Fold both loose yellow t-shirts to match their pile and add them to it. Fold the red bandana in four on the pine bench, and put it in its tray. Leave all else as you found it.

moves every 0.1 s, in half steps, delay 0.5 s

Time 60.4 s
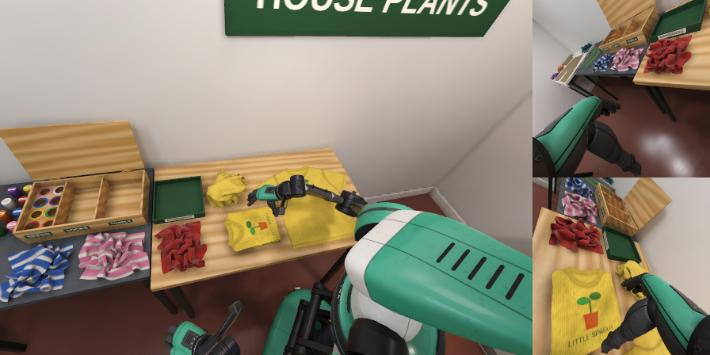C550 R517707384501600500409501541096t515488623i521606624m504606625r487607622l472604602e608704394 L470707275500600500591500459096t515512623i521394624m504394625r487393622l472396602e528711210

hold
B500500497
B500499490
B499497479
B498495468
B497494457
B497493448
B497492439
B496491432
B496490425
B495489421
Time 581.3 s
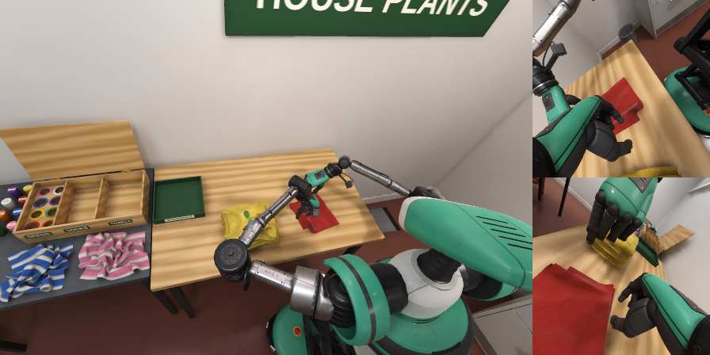C550 R573725418488599497405488473016t515525624i515569626m507543574r490541566l478539560e671681385 L560712380479598491410478461020t515478624i515428626m506457574r490460566l478461559e493666314

R530500494499494503500 L475474493504488494500
R529500493498494501500e525496497 L475474491504488494500
R529504493498494501500 L472474490504488494500
R529504491499494503500 L468476491504488494500
R528506489499494503500 L466476490504488494500
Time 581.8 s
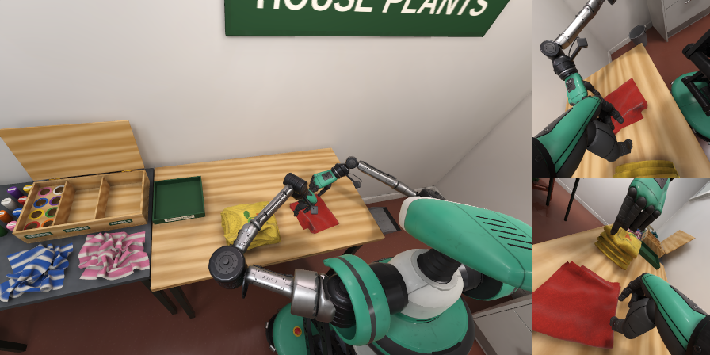C550 R581724417486599496406486468019t515523624i515571626m507543574r490541566l478539560e678682383 L556704379485599492414483453020t515478624i515428626m506457574r490460566l478461559e491663309

R528506489499494503500 L466478490504488494500
R528506489499494503500 L463480489504488494500
R529508491497496503500 L461480490504488494500
R528508489499494503500 L461482488504488494500
R527510487498494501500 L460484486504488494500
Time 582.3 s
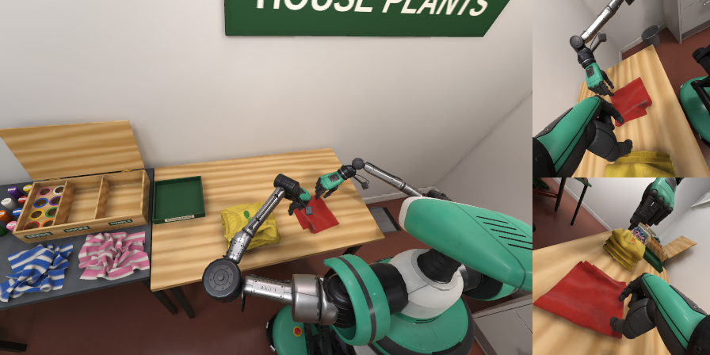C550 R588725415484599494408483464020t515523624i515571626m507543574r490541566l478539560e684682382 L549698378491599495418490443020t515478624i515428626m506457574r490460566l478461559e488660299

R526510485498494501500 L458484487504488494500
R525510488499496503500 L458486487504488494500
R517508493499496503500 L473492492503492497500
hold
hold
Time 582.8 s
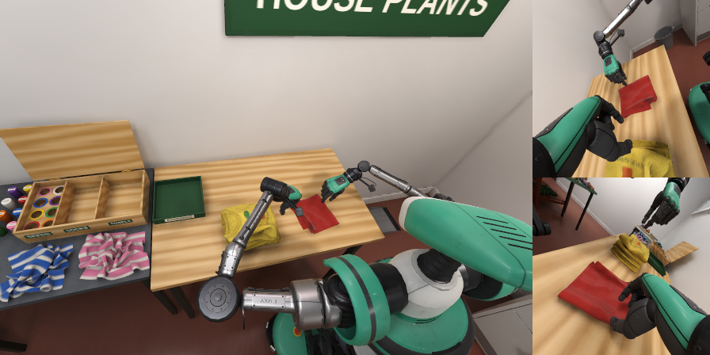C550 R595727412482598493411481459020t515523624i515571626m507543574r490541566l478539560e690684379 L540693375497600498425496434020t515478624i515428626m506457574r490460566l478461559e487656288

hold
L500500500
hold
R498506501
R494514502
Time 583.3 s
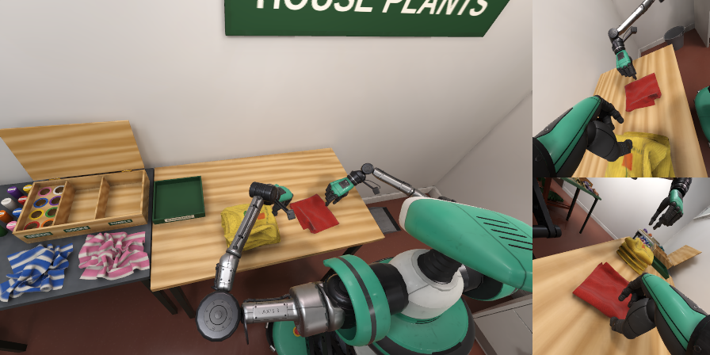C550 R599729409481598491412479457020t515523624i515571626m507543574r490541566l478539560e694685377 L533691373500600500429500429020t515478624i515428626m506457574r490460566l478461559e488653279

R493518503
R493518503
R494516502
R496516501
R497514503
R496512501
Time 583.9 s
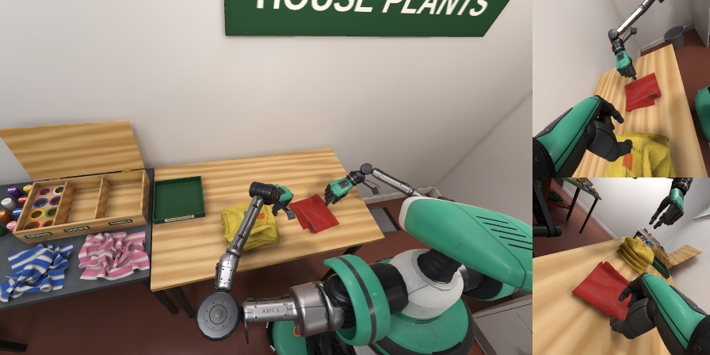C550 R599730410481598491412479457020t515523624i515571626m507543574r490541566l478539560e693686377 L533691373500600500429500429020t515478624i515428626m506457574r490460566l478461559e488653279

R498510501
R500510500
R500508500
R500506500
R500506500
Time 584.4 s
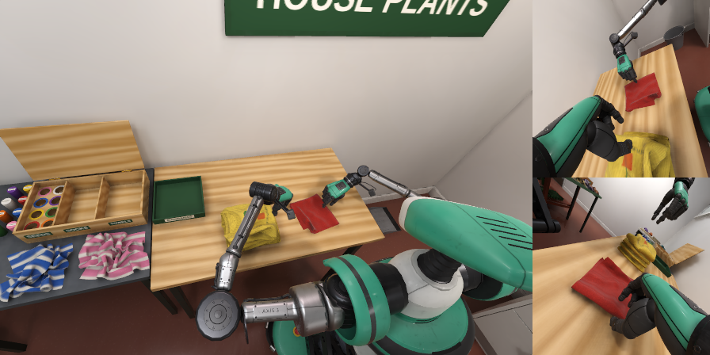C550 R597735411481598491412479457020t515523624i515571626m507543574r490541566l478539560e691687377 L533691373500600500429500429020t515478624i515428626m506457574r490460566l478461559e488653279

hold
hold
Rt500501500i500499500
hold
R500504500499500503500i500498500
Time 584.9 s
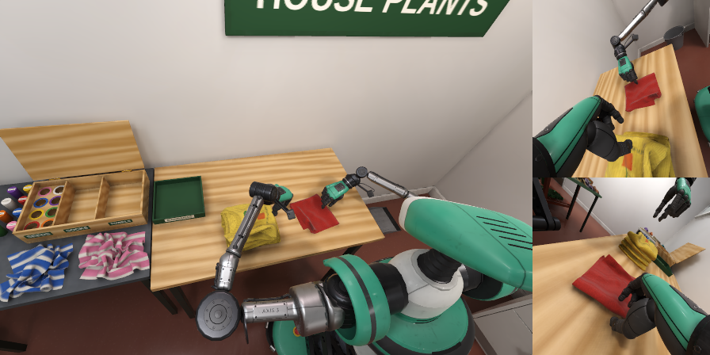C550 R597737411481598491412479457020t515523624i515571626m507543574r490541566l478539560e690688377 L533691373500600500429500429020t515478624i515428626m506457574r490460566l478461559e488653279

Rt500502500
R499504498498500505500t500503500i500498500
R497504497t500504500i500495499
R497504497497500503500t501508498i501490497m500500497r500500498l501501498
R497504497497500503500t501513497i502486496r500500497l501500497
R497502499498500505500t501509498i501491498m500500497l501500497
R497500499498500505500t500507498i500493498m500500497r500500497l501500497
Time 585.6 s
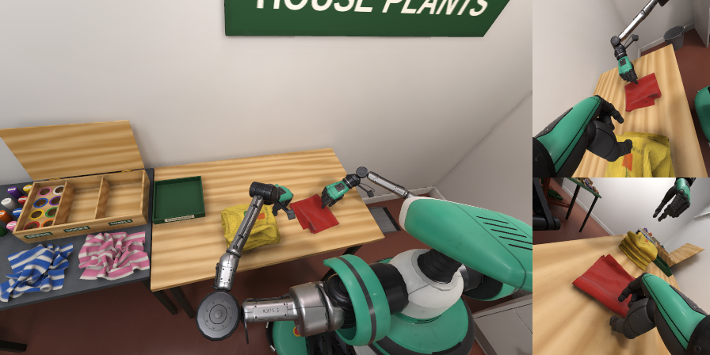C550 R597737411481598491412478457018t515523624i515569626m507543574r490541566l478539560e690688377 L533691373500600500429500429020t515478624i515428626m506457574r490460566l478461559e488653279

Rt500506499i500495499m500500497r500500497
R497500499497500503500i501495499m500500497l500500498e503496501
R497498499t500505499i501496499m500500497r500500497l500500498e503496501
R497500499500500504500t500505499i501495499m500500497l500500498
R497500499500500504500t500506499i500495499m500500497r500501497l500501498
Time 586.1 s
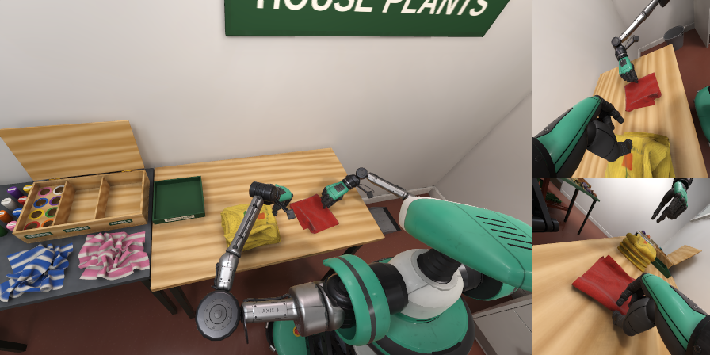C550 R596738410477597489413475457000t516535622i517556622m507543571r490540563l479539557e690690376 L533691373500600500429500429020t515478624i515428626m506457574r490460566l478461559e488653279

R499500498497500503500i500494498m500500497l500501498
R499500498497500503500t501507498i501493498m500501498r500501498
Rt501507498m500501498r500501498l500501499
R497500499499500503500l500501499
R497500499499500503500t501508497i501492497m500501499r499501499
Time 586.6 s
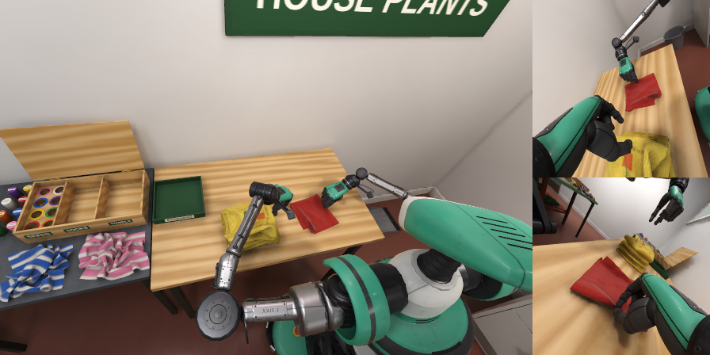C550 R595738410474596488414472458000t516538622i517554623m507543567r490540559l479539554e690690376 L533691373500600500429500429020t515478624i515428626m506457574r490460566l478461559e488653279

R499500498499500503500t501509497r499502499l500501499
hold
R500500500499500503500
hold
hold
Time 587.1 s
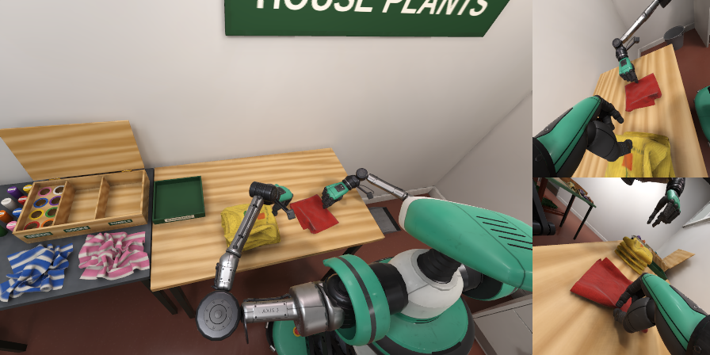C550 R595737410472595486415468458000t516538623i517553623m507544563r490542556l478541551e690691376 L533691373500600500429500429020t515478624i515428626m506457574r490460566l478461559e488653279

hold
hold
hold
hold
hold
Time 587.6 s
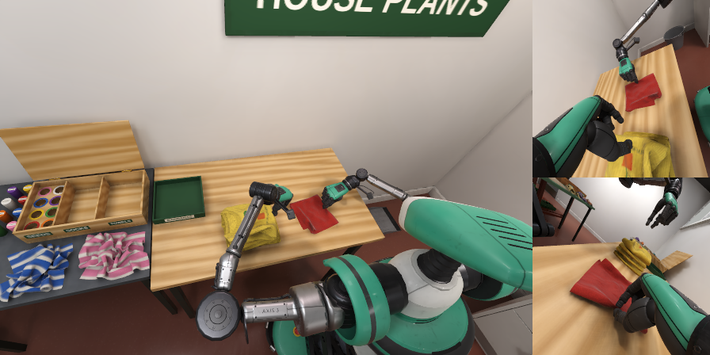C550 R595738410470594485415466459000t515538623i517553623m507545563r490543556l478542551e690691375 L533691373500600500429500429020t515478624i515428626m506457574r490460566l478461559e488653279

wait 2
R499496498
R499492498
R497488499
R497486499
R497484499
R497484499
R497482499
R497482497
R497482497
R497482497
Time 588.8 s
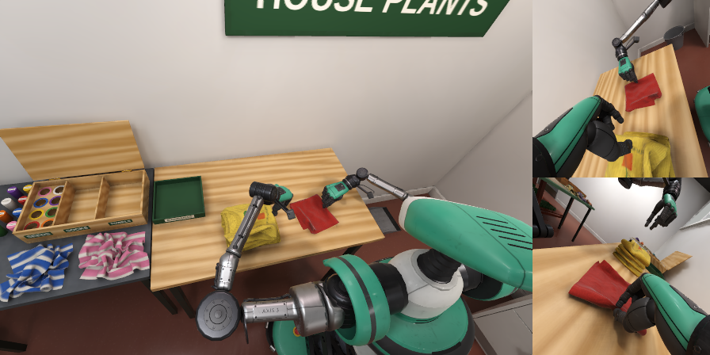C550 R594736409470594485415466458000t515538623i517553623m507545563r490543556l478542550e690691376 L533691373500600500429500429020t515478624i515428626m506457574r490460566l478461559e488653279

R497482499
R497484499
R499488498
R499490498
hold
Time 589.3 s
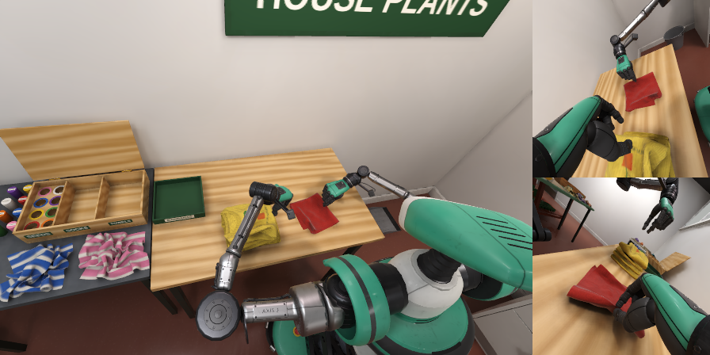C550 R593731409470594485415466459000t515538623i517553623m507545563r490543556l478542550e690689376 L533691373500600500429500429020t515478624i515428626m506457574r490460566l478461559e488653279

hold
hold
hold
hold
R494486496
